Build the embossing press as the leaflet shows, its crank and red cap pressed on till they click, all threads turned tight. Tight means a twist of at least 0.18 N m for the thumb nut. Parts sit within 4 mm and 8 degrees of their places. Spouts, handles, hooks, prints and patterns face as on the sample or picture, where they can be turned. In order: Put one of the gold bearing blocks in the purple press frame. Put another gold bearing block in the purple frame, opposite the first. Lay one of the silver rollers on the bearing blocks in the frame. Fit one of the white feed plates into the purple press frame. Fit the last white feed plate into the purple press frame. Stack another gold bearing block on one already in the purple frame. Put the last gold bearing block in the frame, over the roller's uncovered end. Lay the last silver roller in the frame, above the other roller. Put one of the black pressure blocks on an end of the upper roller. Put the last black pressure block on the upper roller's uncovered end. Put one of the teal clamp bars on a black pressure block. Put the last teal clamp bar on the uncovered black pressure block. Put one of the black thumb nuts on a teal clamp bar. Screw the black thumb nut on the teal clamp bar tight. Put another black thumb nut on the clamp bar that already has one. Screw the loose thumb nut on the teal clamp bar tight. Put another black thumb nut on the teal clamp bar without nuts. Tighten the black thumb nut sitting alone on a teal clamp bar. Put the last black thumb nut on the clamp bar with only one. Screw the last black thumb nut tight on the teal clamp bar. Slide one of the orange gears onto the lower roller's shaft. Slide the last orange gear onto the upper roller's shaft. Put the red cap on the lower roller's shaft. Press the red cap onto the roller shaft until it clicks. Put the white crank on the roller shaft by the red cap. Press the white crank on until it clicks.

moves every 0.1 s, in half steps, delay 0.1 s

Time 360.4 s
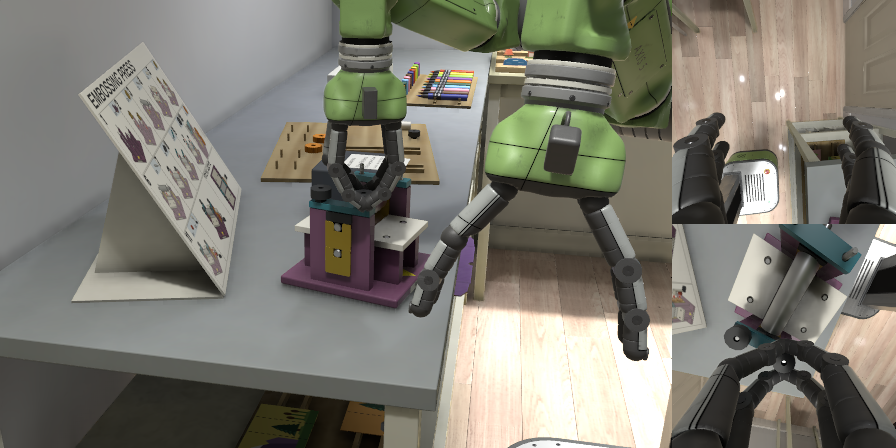C521 R508570465500600500598500479000t519497644i518504645m482503645r482496646e564524517 L535562376487597479404493528126t518574647i518426647m482426647r482574647e582535447

R503496502500608500500
R503496502500606500500
R503496502500606500500
R503496502500608500500
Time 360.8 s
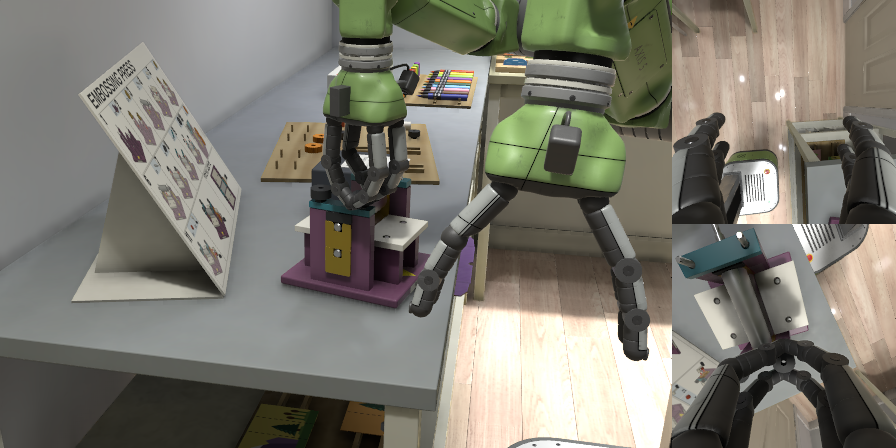C521 R508570465500600500561500420000t519497644i518504645m482503645r482496646e563526517 L535562376487597479404493528126t518574647i518426647m482426647r482574647e582535447

R503496502500608500500
R503496502500608500500r500542465
R503496502500608500500
R503496502500608500500
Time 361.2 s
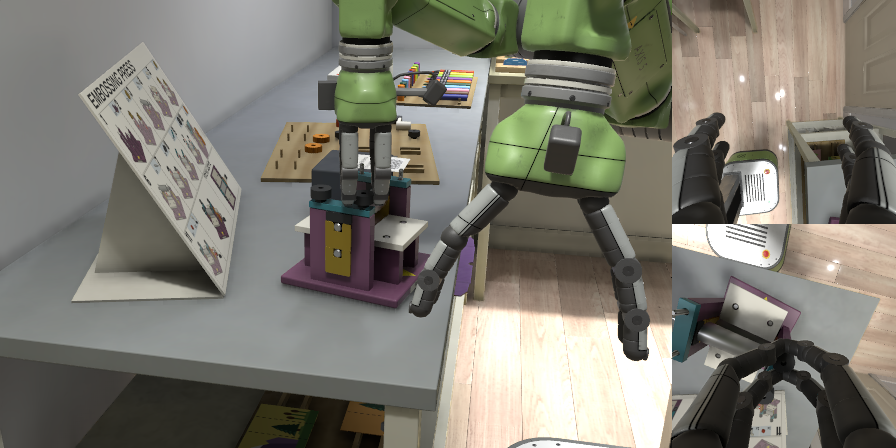C521 R508570465500600500484500401000t519497644i518504645m482502645r482496647e563526517 L535562376487597479404493528126t518574647i518426647m482426647r482574647e582535447

R505496503500606500500
R505496503500606500500
R503496502500608500500
R503496502499608502500
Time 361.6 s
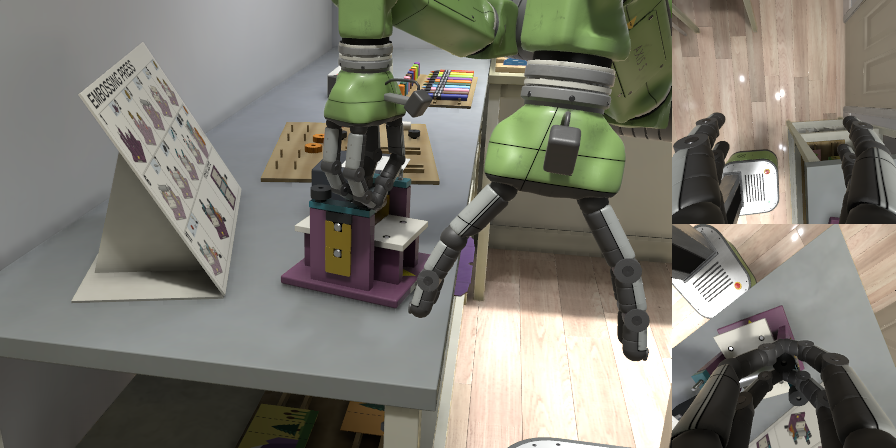C521 R508570465500600501412500452000t519498644i518504645m482502645r482496647e563526517 L535562376487597479404493528126t518574647i518426647m482426647r482574647e582535447

R505496503499608502500
R505496503500582500500
R503496502498540499500
hold
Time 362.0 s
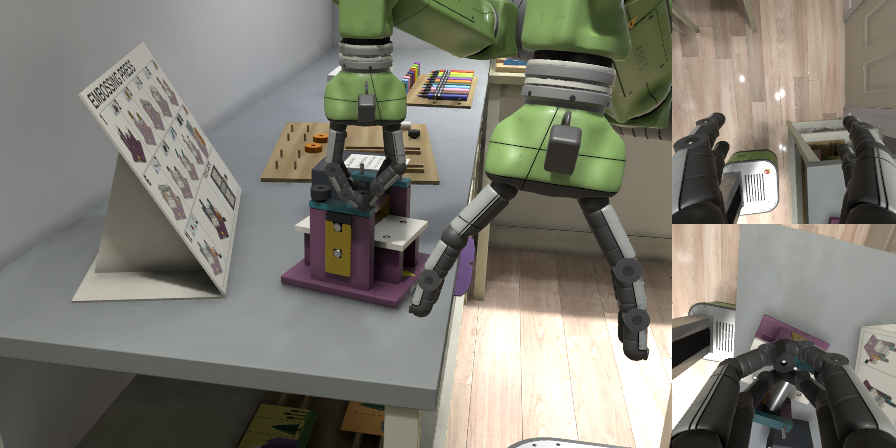C521 R508570465500600500400500507000t519498644i518504645m482502644r482496647e563527517 L535562376487597479404493528126t518574647i518426647m482426647r482574647e582535447

Rt500523485i500464473m500464473r500540468
Rt500518489i500471480m500471480r500534476
Rt500516491i500474483m500474483r500530479
Rt499506496i500486492m500487492r500517489
Rt499495501i500502499m500504500r500499497
Rt499490502i500508501m500510502r500492499
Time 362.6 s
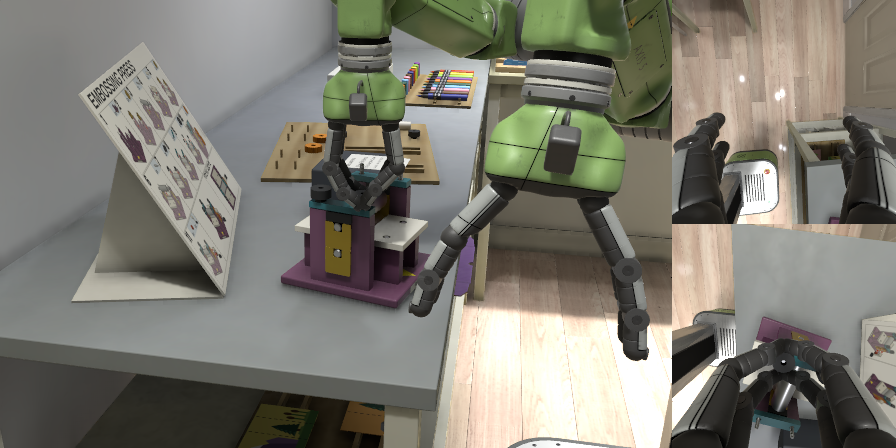C521 R508570465500600500400500508000t519497644i518504645m482503644r482496646e563527517 L535562376487597479404493528126t518574647i518426647m482426647r482574647e582535447

Rt500490503i500509502m500510502r500491501
Rt500491503i500509503m500510503r500491502
Rt500497501m500508502r500494502
Rt499500500i500501500m500503501r500499500
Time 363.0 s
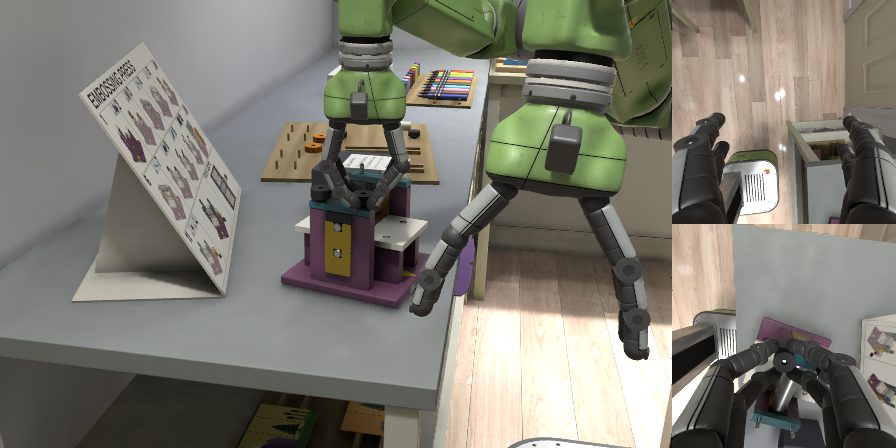C521 R509570465500600500400500508011t519486647i518513647m482513647r482487646e563527517 L535562376487597479404493528126t518574647i518426647m482426647r482574647e582535447

R503498502502476501500t500501500m500499500
R503498502500432500500t500501500
R503498502500402500500r500501500
R502498504500392500500
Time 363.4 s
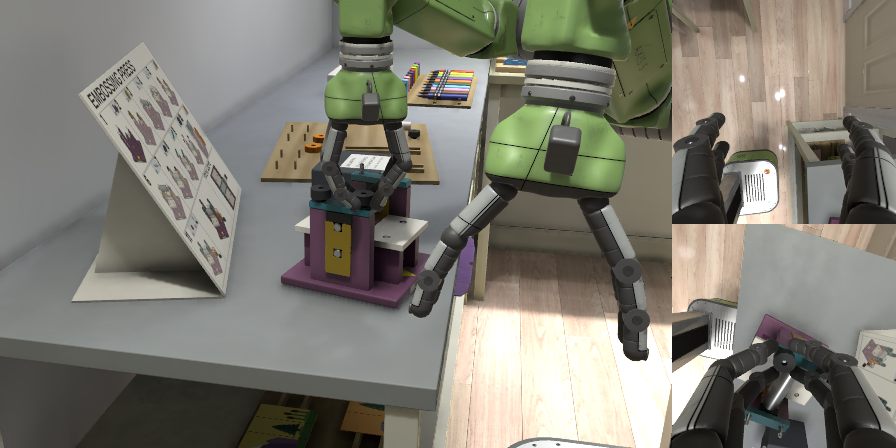C521 R508570465500600500403500475010t518487647i518513647m482513647r482487646e563526517 L535562376487597479404493528126t518574647i518426647m482426647r482574647e582535447

R502498504500390500500
R503498502500390500500
R503498502500392500500
R503498502500392500500
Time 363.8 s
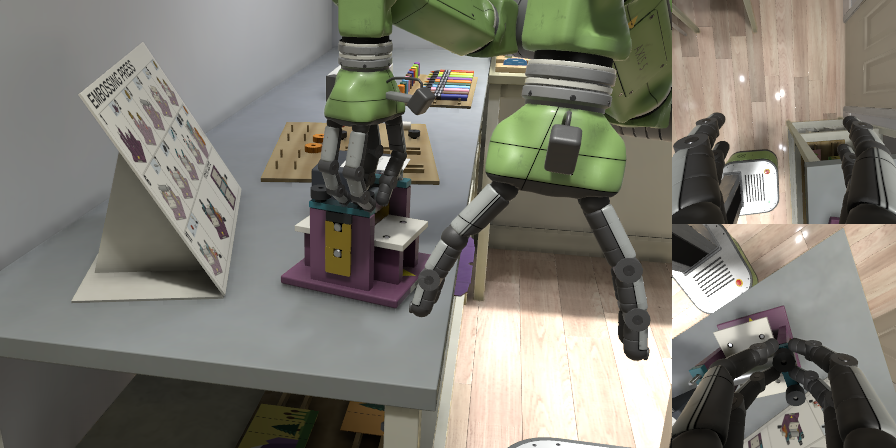C521 R509570465500600500452500412010t518487647i518513647m482513647r482487647e563526517 L535562376487597479404493528126t518574647i518426647m482426647r482574647e582535447

R503498502500390500500
R503498502500390500500
R503498502500392500500
R503498502500392500500
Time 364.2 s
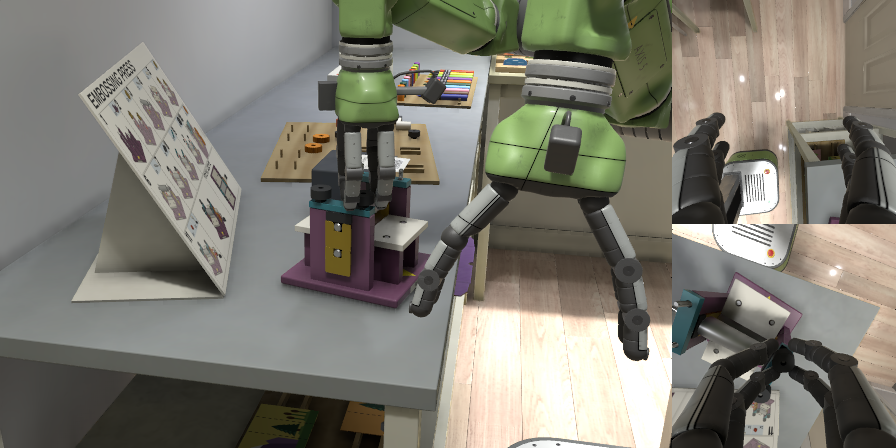C521 R508570465500600500542500409010t518487647i518513647m482513647r482487647e563525517 L535562376487597479404493528126t518574647i518426647m482426647r482574647e582535447

R503498502500390500500
R502498504500390500500
R502498504500392500500
R503498502500392500500
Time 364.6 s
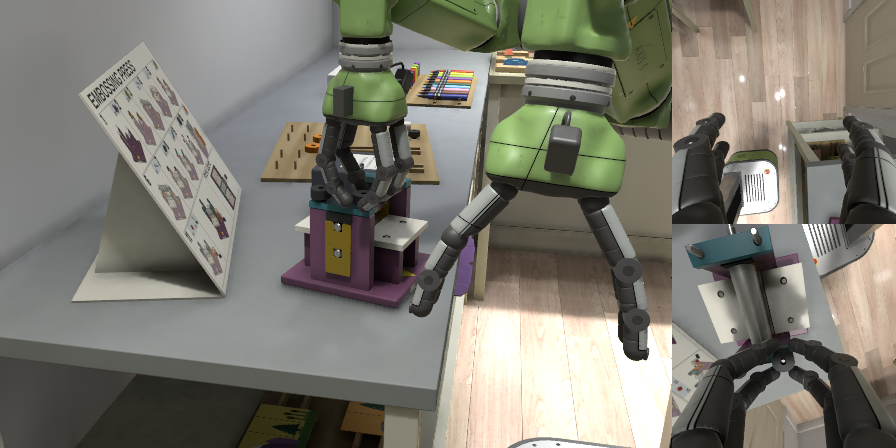C521 R508570465500600500595500469010t518487647i518513647m482513647r482488647e564523517 L535562376487597479404493528126t518574647i518426647m482426647r482574647e582535447

R503498502498390499500
R503498502500392500500
R503498502500392500500
R503498502500390500500
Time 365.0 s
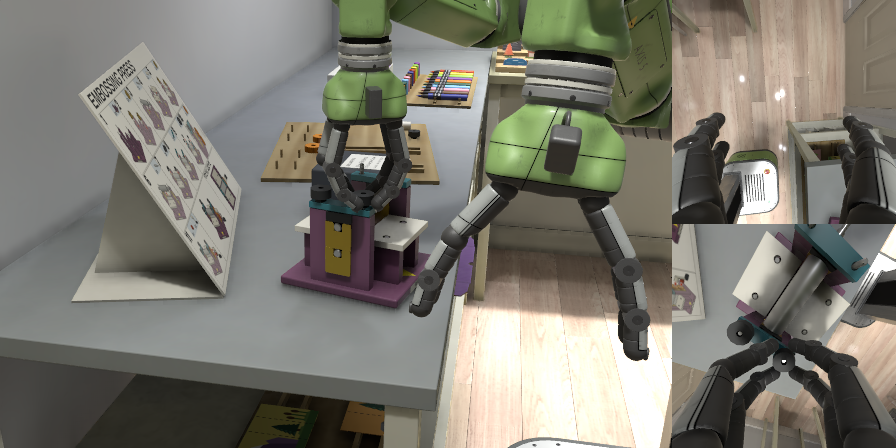C521 R509570465500600501587499549010t518487647i518513647m482513647r482488647e564520517 L535562376487597479404493528126t518574647i518426647m482426647r482574647e582535447

R503498502499392502500
R503498502499392502500
R503496502500390500500
R502498504500392500500
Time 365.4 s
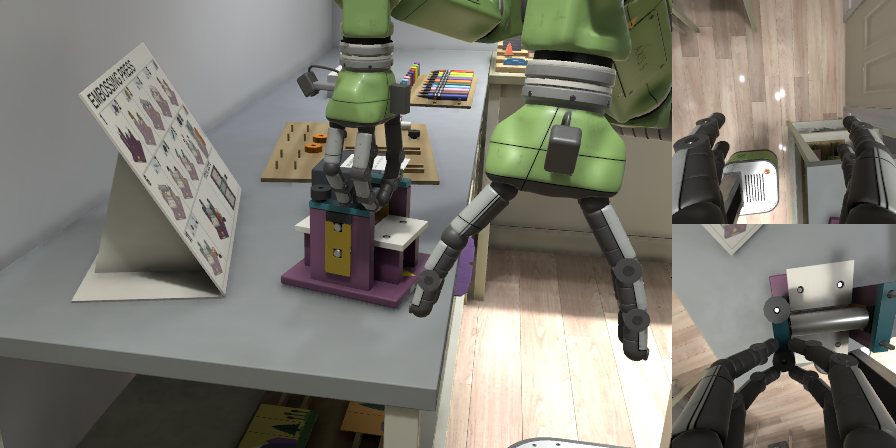C521 R509570465500600501523499597010t518487647i518513647m482513647r482488647e565518518 L535562376487597479404493528126t518574647i518426647m482426647r482574647e582535447

R502498501498392499500
R503498502500390500500
R503496502500390500500
R503498502500392500500
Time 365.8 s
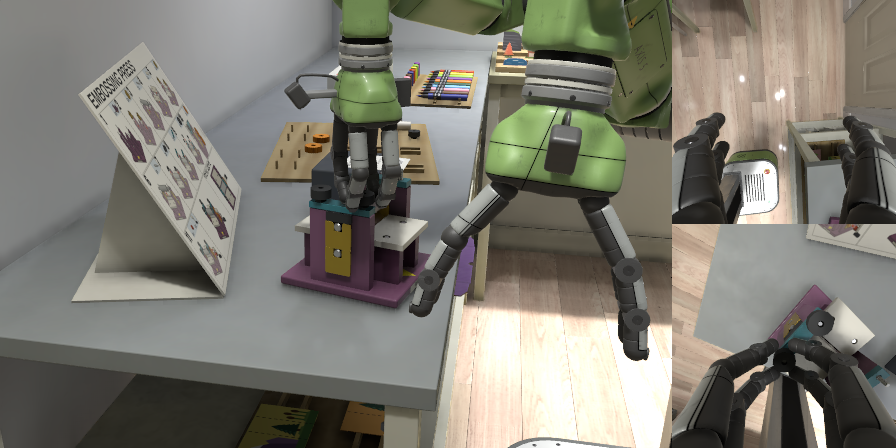C521 R509570465500600500444500583010t518487647i518513647m482513647r482488647e565514518 L535562376487597479404493528126t518574647i518426647m482426647r482574647e582535447

R501498503499392502500
R503498502500390500500
R503498502500416500500
R503498502498460499500
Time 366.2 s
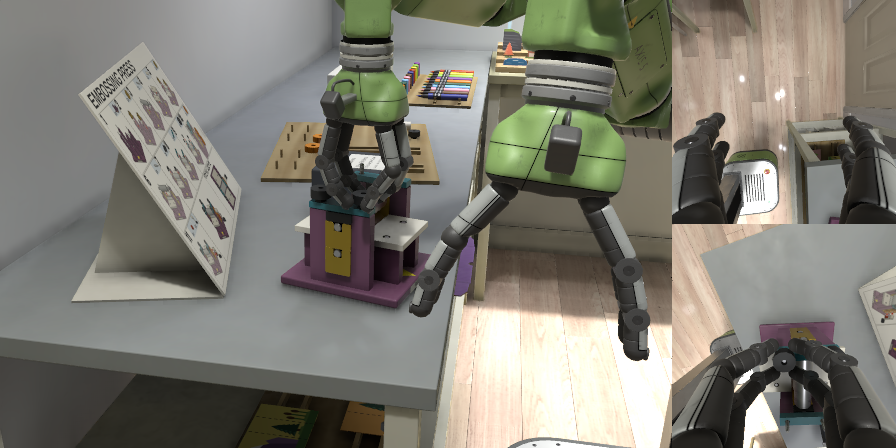C521 R509570465500600501404500528010t518487647i518513647m482513647r482488647e565510518 L535562376487597479404493528126t518574647i518426647m482426647r482574647e582535447

hold
hold
hold
Rt500506500i500495500m500494500r500505500
hold
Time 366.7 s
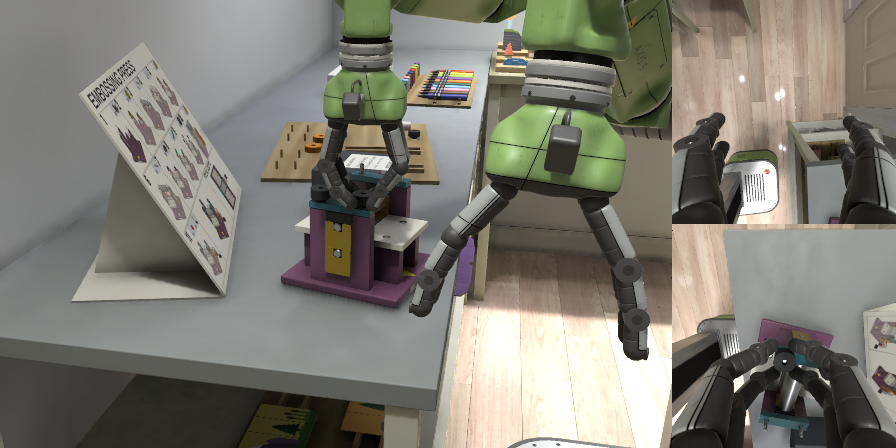C521 R509570465500600500402500518005t518490647i518511647m482510647r482489647e565510519 L535562376487597479404493528126t518574647i518426647m482426647r482574647e582535447

Rt500506500i500495500m500494500r500505500
Rt500505500i500495500m500495500r500505500
Rt500506497i500492497m500491496r500507497
R503498502t500517491i500476487m500476486r500523487
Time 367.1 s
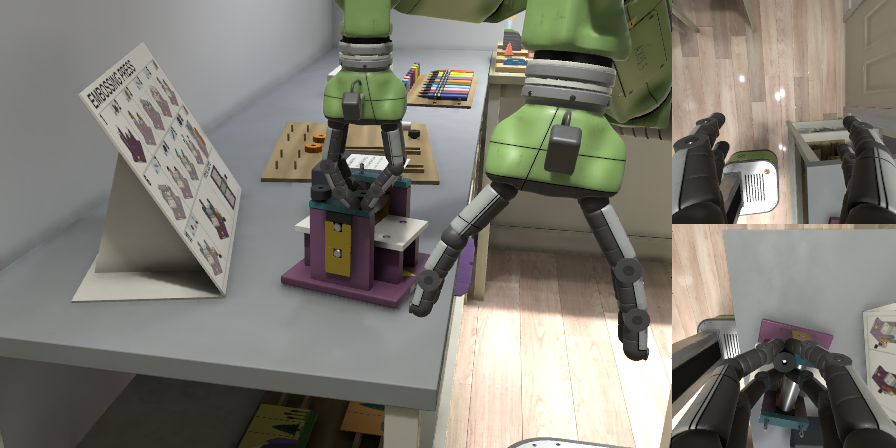C521 R509570465500600500402500518000t518494647i518508647m482507648r482493647e565510519 L535562376487597479404493528126t518574647i518426647m482426647r482574647e582535447

Rt500526484i500464476m500463475r500536476
Rt500528481i500461471m500460470r500539472
Rt500526484i500464475m500463474r500535476
Rt500520487i500470480m500468479r500529481
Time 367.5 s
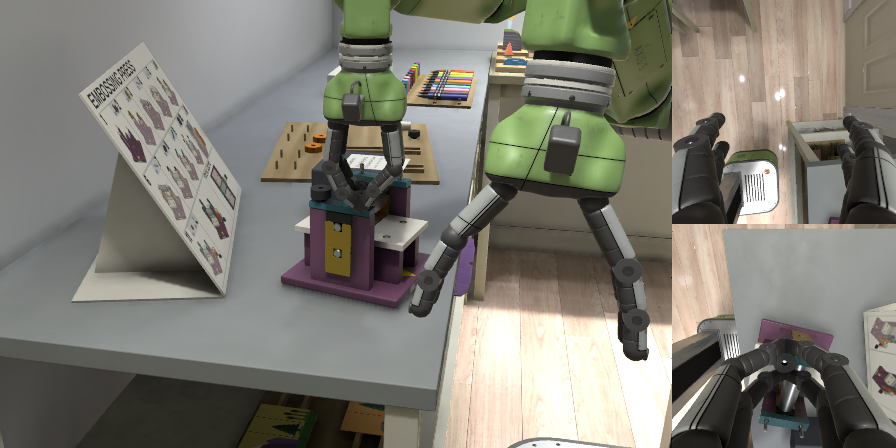C521 R509570465500600500402500518000t519498645i518505645m482504646r482497645e565510519 L535562376487597479404493528126t518574647i518426647m482426647r482574647e582535447

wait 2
R503496502500524500500t499520488e498512496 Le499498497
R503496502500566500500
R503496502500596500500
R503496502502606501500t499522486i500467478m500466476r500530480
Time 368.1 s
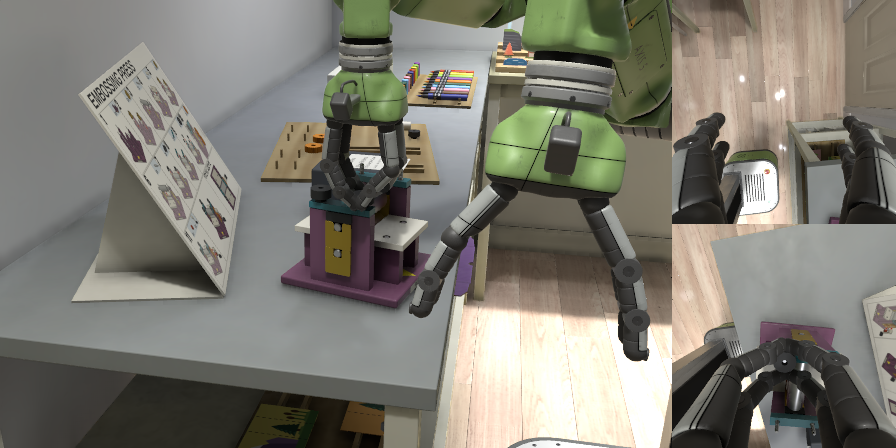C521 R509570465500600500413500549000t520498645i518505646m482504647r482498645e565514519 L535562376487597479404493528126t518574647i518426647m482426647r482574647e582535447

R503496502502608501500t499524483i500464473m500462471r500533475
R503496502499608502500t499527481i500460469m500459467r500536471
R503496502499608502500t499528480i500459467m500458465r500538470
R502496504500606500500
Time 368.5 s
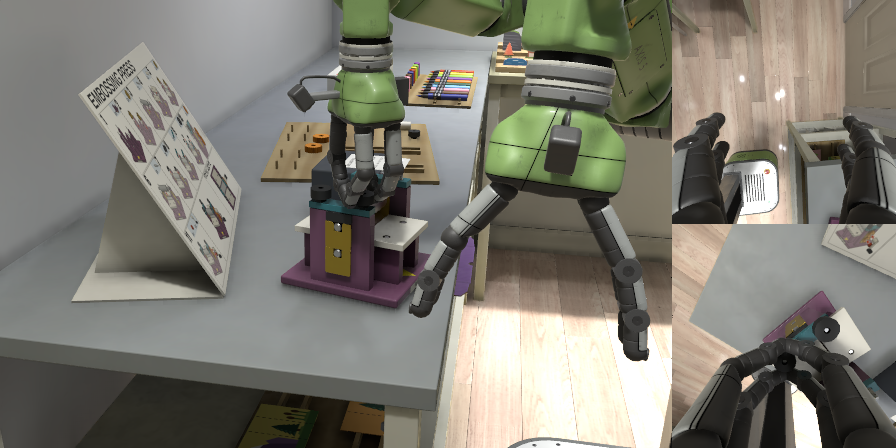C521 R508570465500600500476500597000t520499645i518505646m482505647r482498644e565518518 L535562376487597479404493528126t518574647i518426647m482426647r482574647e582535447

R503496502500606500500m500457464
R503496502500608500500
R505496503500608500500
R505496503500606500500
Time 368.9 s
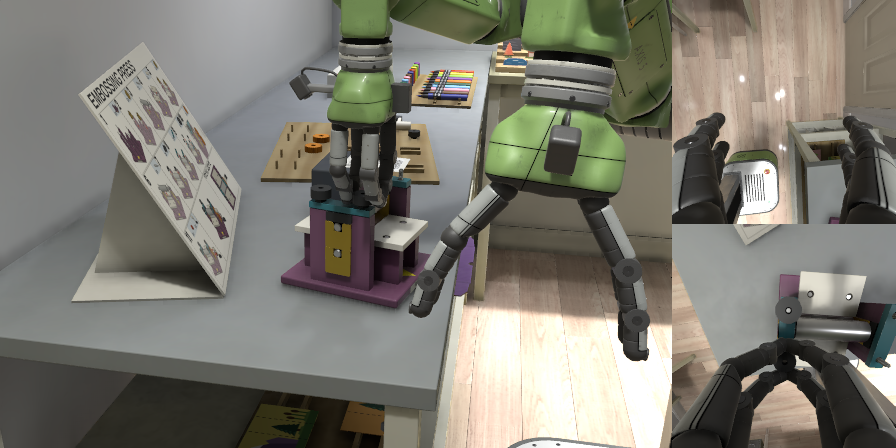C521 R508570465500600500562500579000t520498645i518506646m482505647r482499644e564521518 L535562376487597479404493528126t518574647i518426647m482426647r482574647e582535447

R505496503500608500500
R505496503500608500500
R505496503500608500500
R505496503500606500500
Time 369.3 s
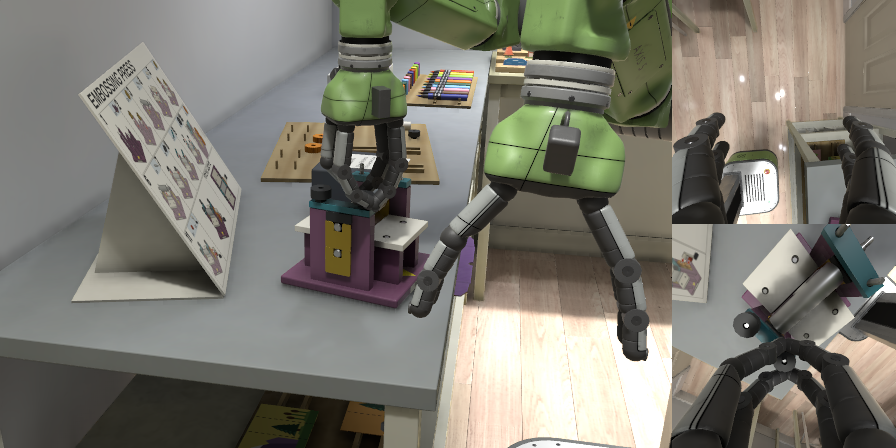C521 R508570465500600500598500519000t520497645i518506646m482506648r482498644e564524518 L535562376487597479404493528126t518574647i518426647m482426647r482574647e582535447

R505496503500606500500i500458466
R505496503500608500500
R506498501500608500500
R506498501500606500500
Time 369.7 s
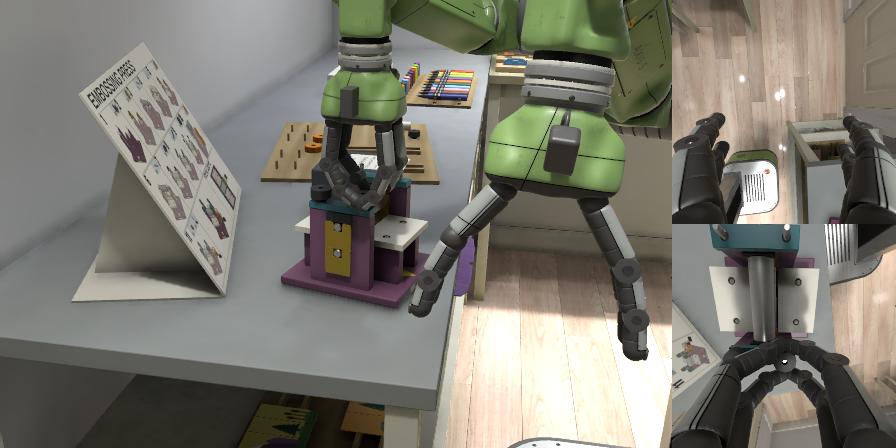C521 R508570466500600500582500442000t520498645i518506646m482506648r482498644e564525517 L535562376487597479404493528126t518574647i518426647m482426647r482574647e582535447

R504496500500606500500
R504496500500608500500
R504496500500608500500
R504496500500606500500
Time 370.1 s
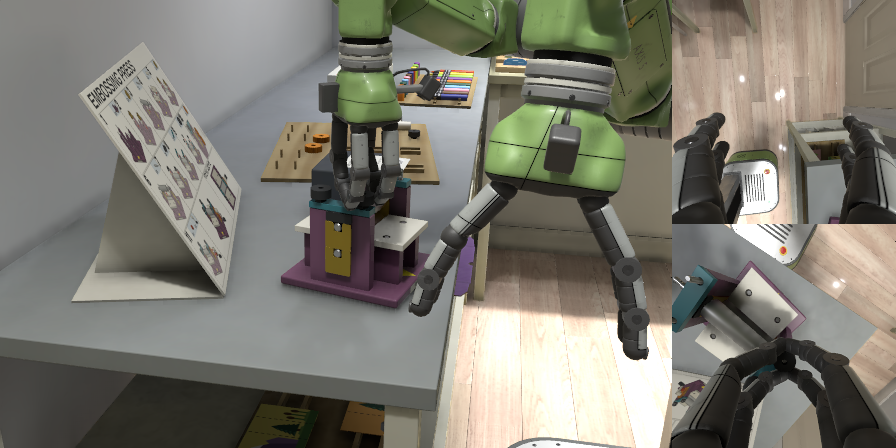C521 R508570466500600500514500401000t520498645i518506646m482506648r482498644e563526517 L535562376487597479404493528126t518574647i518426647m482426647r482574647e582535447

R504496500500606500500
R504496500499608502500
R504496500499608502500
R503496502500606500500
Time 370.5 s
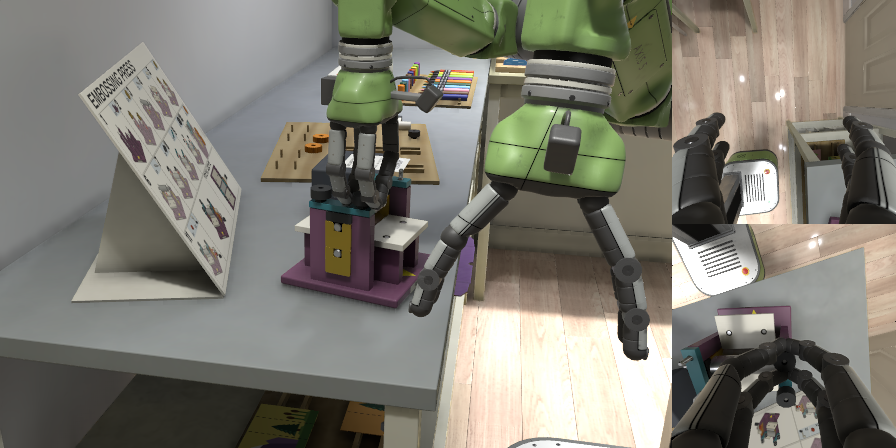C521 R508570466500600500431500428000t520498645i518506646m482506648r482498644e563527517 L535562376487597479404493528126t518574647i518426647m482426647r482574647e582535447

R503496502498608499500
R502496501499606502500
R502496501499582502500
R503496502500540500500
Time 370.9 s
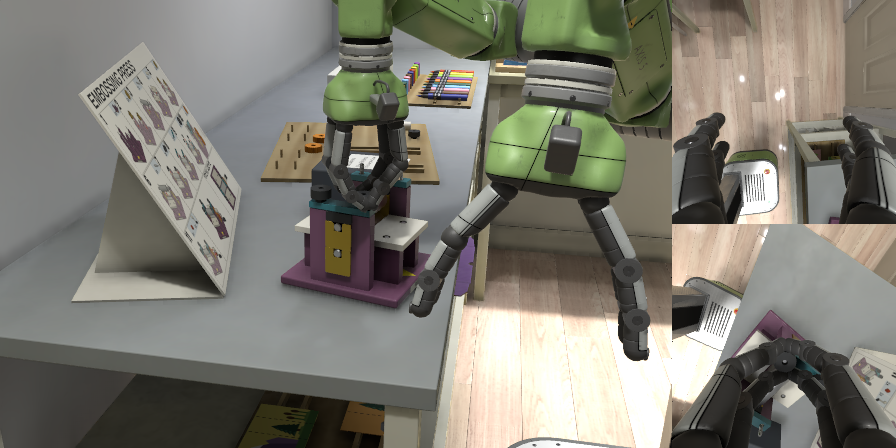C521 R509570465500600500401500488000t520498645i518506646m482506648r482498644e563527517 L535562376487597479404493528126t518574647i518426647m482426647r482574647e582535447

R503496502500510500500
R502496501t499525482i500461470m500458466r500535473
Rt499520488i500468479m500465476r500527482
Rt499522486i500465475m500462472r500530479
Rt499520488i500467478m500465476r500527482
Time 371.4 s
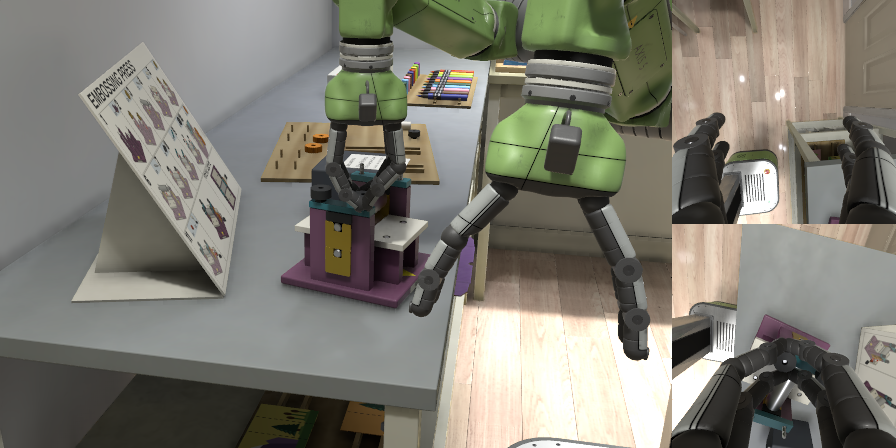C521 R509570465500600500400500498000t520498645i518507647m482507648r482499644e563527517 L535562376487597479404493528126t518574647i518426647m482426647r482574647e582535447

Rt499509494i500481489m500480487r500513492
Rt499495500i500499498m500498496r500495501
Rt499490501i500506500m500505498r500489503
hold
Rm500508501r500490502
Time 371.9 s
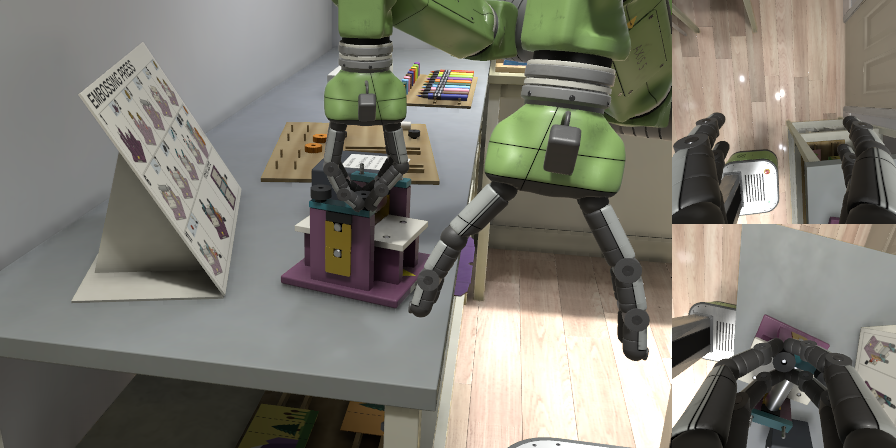C521 R508570465500600500400500498005t519489646i518510646m482509646r482492646e563527517 L535562376487597479404493528126t518574647i518426647m482426647r482574647e582535447

Rm500505501r500493501
Rm500502501r500496501
R502500504500476500500r500500501
R502500504500434500500m500499500r500502500
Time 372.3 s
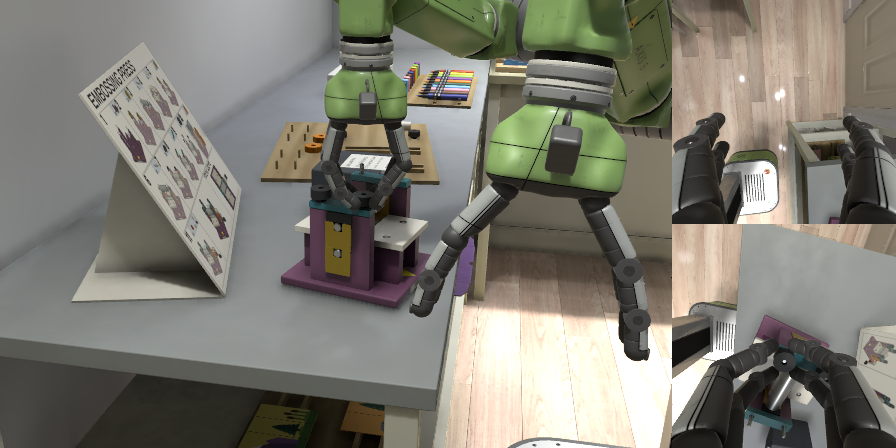C521 R508570465500600500400500491009t519487646i518512647m482514647r482485647e563527517 L535562376487597479404493528126t518574647i518426647m482426647r482574647e582535447

R503498502500404500500
R503498502500394500500
R503498502500392500500
R505498503500394500500
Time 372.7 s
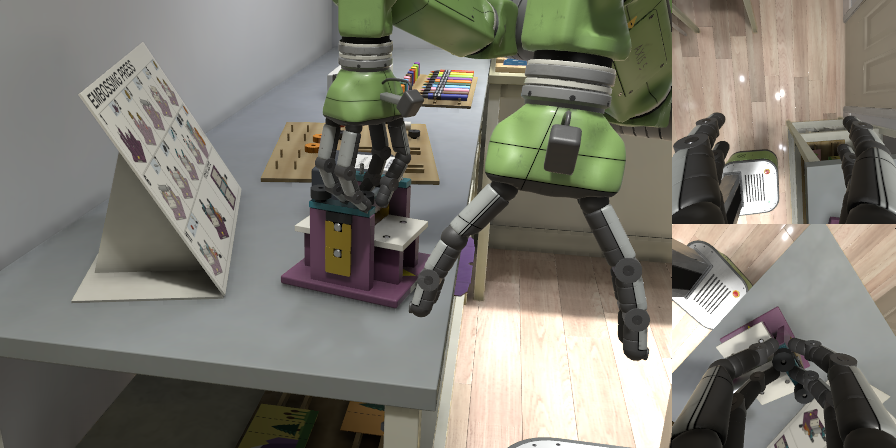C521 R508570465500600500434500425009t519487646i518512647m482513647r482487647e563526517 L535562376487597479404493528126t518574647i518426647m482426647r482574647e582535447

R503498502500394500500
R503498502500392500500
R502498504500392500500
R502498504500394500500
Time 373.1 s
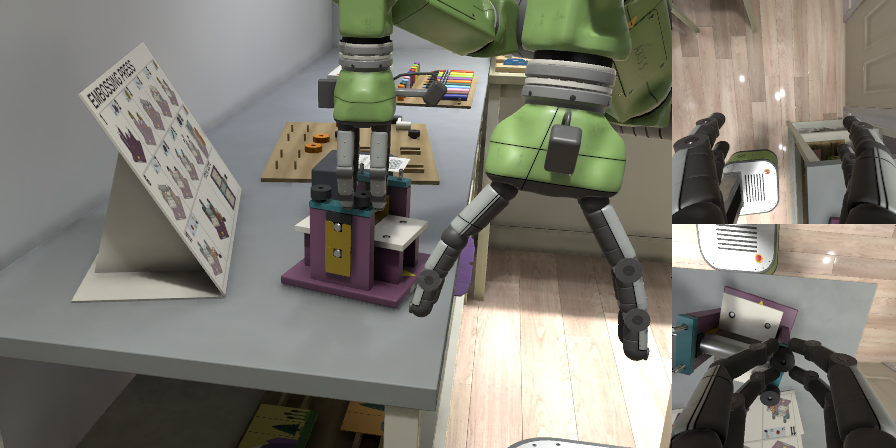C521 R508570465500600500509500400009t519487646i518513647m482513647r482487647e563526517 L535562376487597479404493528126t518574647i518426647m482426647r482574647e582535447

R503498502500394500500
R503498502500394500500
R503498502500394500500
R503498502500394500500
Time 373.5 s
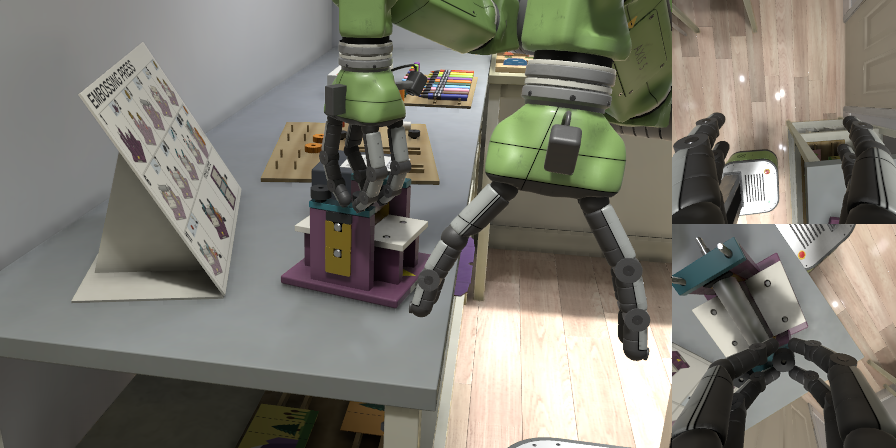C521 R508570465500600500578500437009t519487646i518513647m482513647r482487647e563524517 L535562376487597479404493528126t518574647i518426647m482426647r482574647e582535447

R503498502500394500500
R503498502500394500500
R503498502500392500500
R503498502499392502500
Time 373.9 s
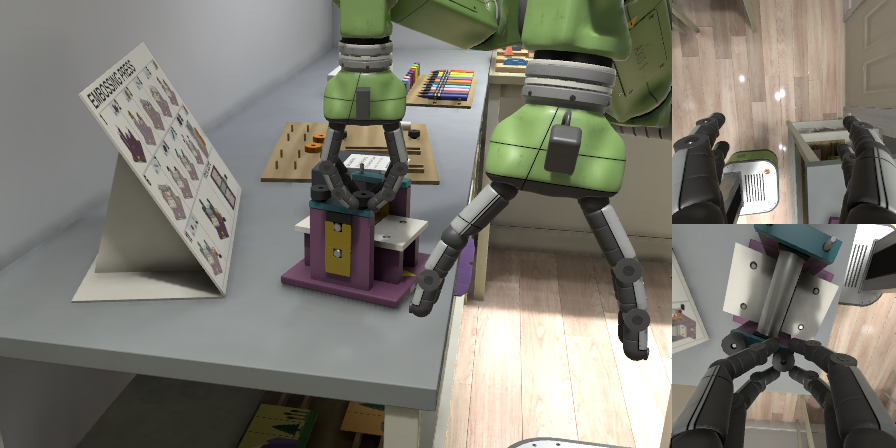C521 R508570465500600501597500523009t519487646i518513647m482513647r482487647e564522517 L535562376487597479404493528126t518574647i518426647m482426647r482574647e582535447

R503498502500394500500
R503498502500394500500
R502496501498394499500
R502498504500392500500
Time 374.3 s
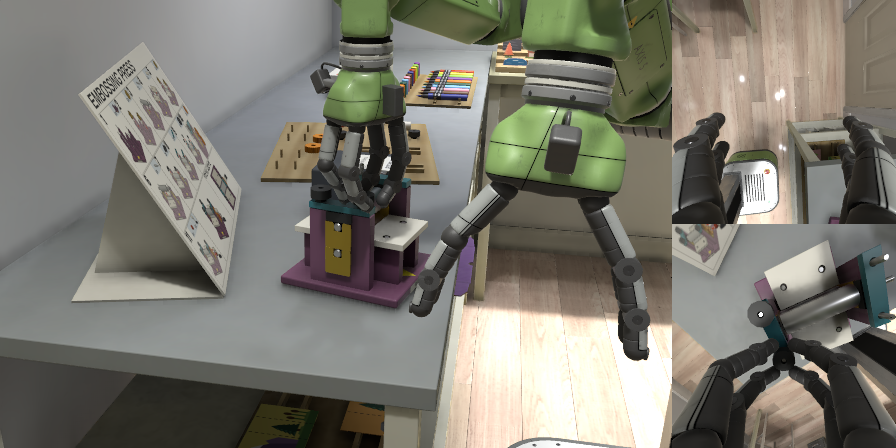C521 R509570465500600500560499580009t519487646i518513647m482513647r482487647e564519518 L535562376487597479404493528126t518574647i518426647m482426647r482574647e582535447

R503498502500392500500
R503498502500394500500e502492501
R503498502498394499500
R503498502498392499500
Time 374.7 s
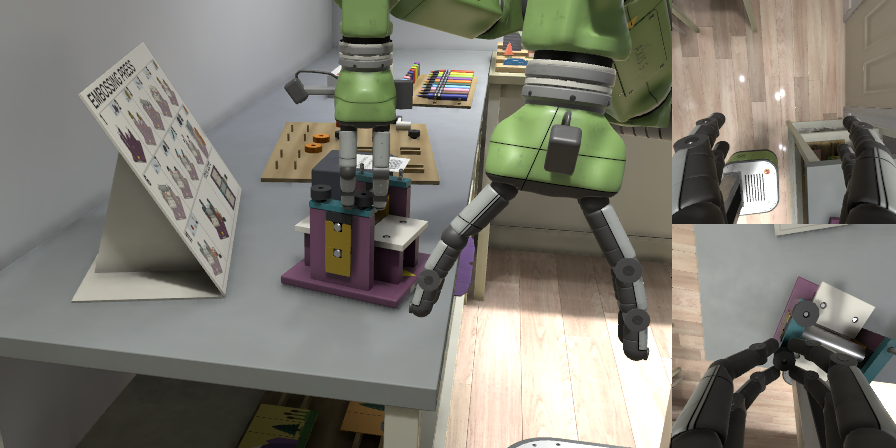C521 R509570465501600500473500596009t519487646i518513647m482513647r482487647e564517518 L535562376487597479404493528126t518574647i518426647m482426647r482574647e582535447

R502498504499394502500
R502498504499394502500
R503498502500394500500
R502498501500394500500
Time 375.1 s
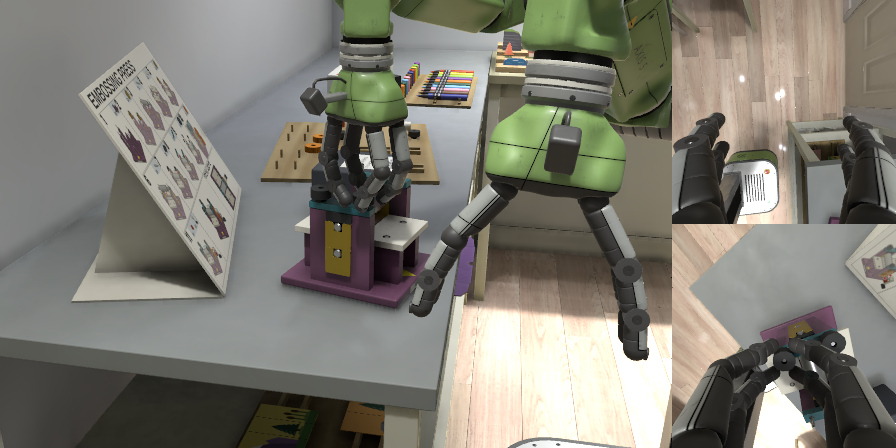C521 R509570466500600500412500547009t519487646i518513647m482513647r482487647e565513518 L535562376487597479404493528126t518574647i518426647m482426647r482574647e582535447

R503498502500418500500
R503496502500460500500
hold
hold
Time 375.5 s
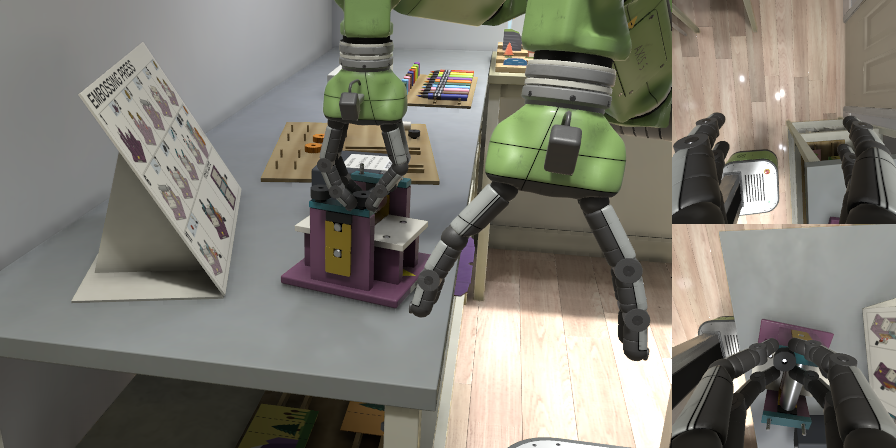C521 R509570465500600500402500521009t519487646i518513647m482513647r482487647e565511518 L535562376487597479404493528126t518574647i518426647m482426647r482574647e582535447

hold
Rt500504500i500494500m500495500r500506500
hold
Rt500504500i500494500m500495500r500506500
Rt500504501i500497500m500494500r500505500
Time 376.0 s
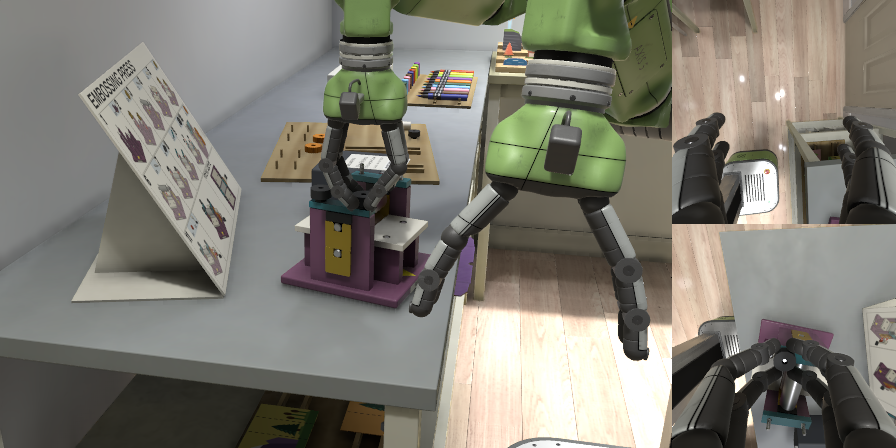C521 R509570465500600500402500522002t519491646i518509647m482509647r482492647e565511518 L535562376487597479404493528126t518574647i518426647m482426647r482574647e582535447

Rt500504500i500499499
Rt500504498i500490496m500492496r500509496
Rt500516491i500473485m500475485r500526484
Rt500526483i500460471m500462471r500539470
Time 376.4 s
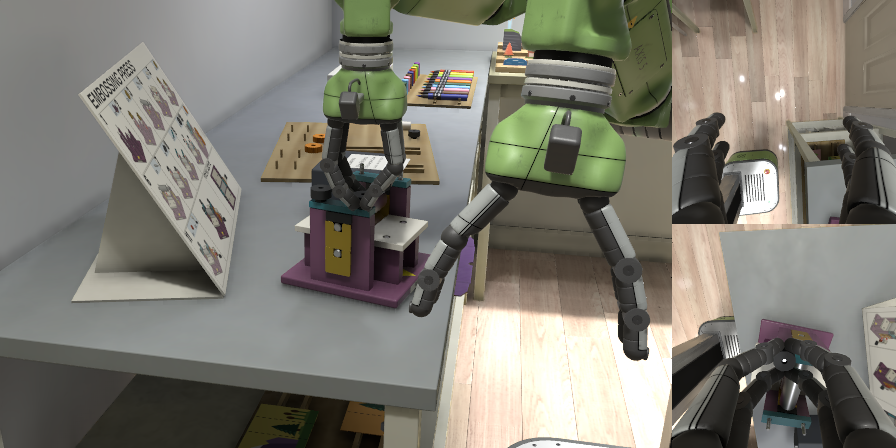C521 R508570465500600500402500522000t519494646i518507647m482507647r482494647e565511518 L535562376487597479404493528126t518574647i518426647m482426647r482574647e582535447

R503498502499522502500t500529480i500456465m500458466r500543465
R503498502499566502500t499526482i500460469m500461470r500540469
R503496502500596500500t499525483i500461470m500462471r500539470
R503496502500606500500t499526481i500459466m500459467r500541466
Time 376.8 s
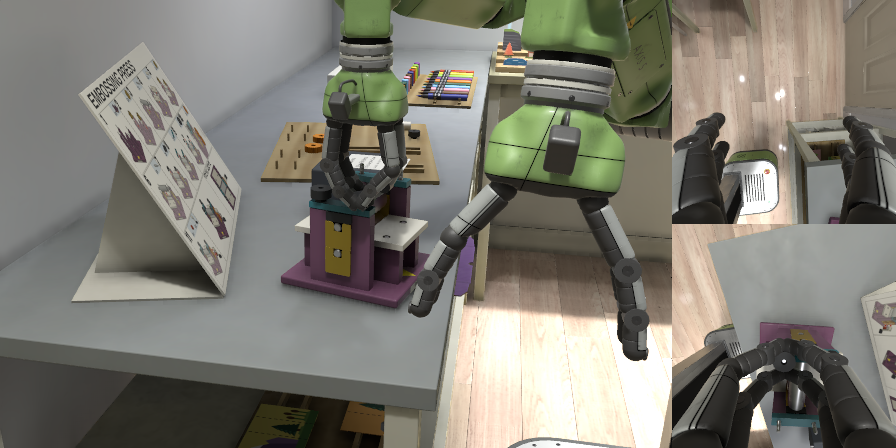C521 R508570465500600500414500552000t519497644i518504646m482505646r482496646e565514518 L535562376487597479404493528126t518574647i518426647m482426647r482574647e582535447

R503496502500608500500
R503496502500608500500
R503496502500608500500t499525482
R503496502499608502500t499525483
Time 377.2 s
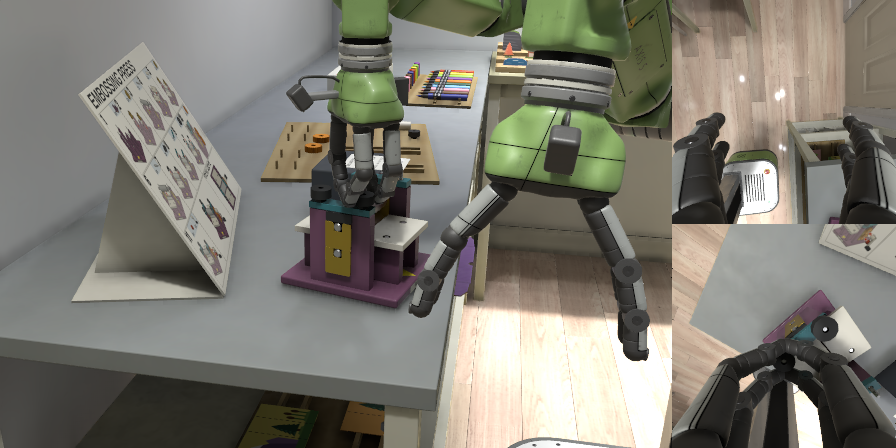C521 R508570465501600500479500598000t519498644i518504646m482505646r482496646e564518518 L535562376487597479404493528126t518574647i518426647m482426647r482574647e582535447

R503496502499606502500
R503496502500606500500
R503496502500608500500
R503496502500608500500
